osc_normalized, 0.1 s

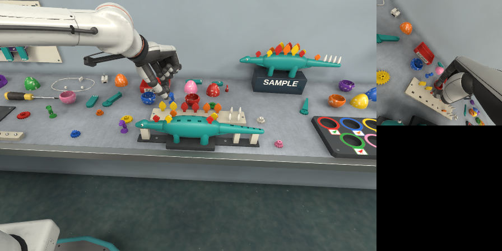R 455 -468 110, -1 -35 -94, 97 -24 8, 1, tips 21 50 177, 22 83 178, 9 62 105, -14 57 94, -31 56 84. Base. Camera -174 -465 491, 75 -10 -65, -12 -99 1

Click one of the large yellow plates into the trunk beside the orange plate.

[0.030, 0.017, -0.069, 0.000, 0.000, 0.000, 0.98, 0.000, 0.000, 0.000, 0.000, 0.000, 0.000, 0.000, 0.000, 0.000, 0.000, 0.000, 0.000, 0.000, 0.000, 0.000, 0.000, 0.000, 0.000]
